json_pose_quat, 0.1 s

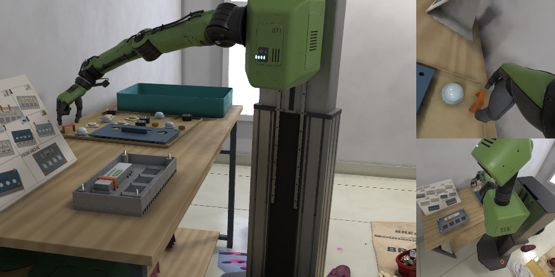R 155 -795 50, 5 -16 -99, 99 -13 7, 36, tips 15 12 124, 15 82 125, 6 43 74, -10 40 66. Base. Camera 1222 497 461, -81 -51 -28, -54 84 2
{"arm": {"position": [0.155, -0.795, 0.050], "rotation": [0.077, 0.750, 0.656, -0.034], "gripper": 0.036, "thumb": [0.015, 0.012, 0.124], "index": [0.015, 0.082, 0.125], "middle": [0.006, 0.043, 0.074], "ring": [-0.010, 0.040, 0.066]}, "base": [0.000, 0.000, 0.000]}

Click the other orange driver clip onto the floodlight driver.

{"arm": {"position": [0.156, -0.795, 0.041], "rotation": [0.082, 0.752, 0.653, -0.039], "gripper": 0.035, "ring": [-0.010, 0.040, 0.065]}}
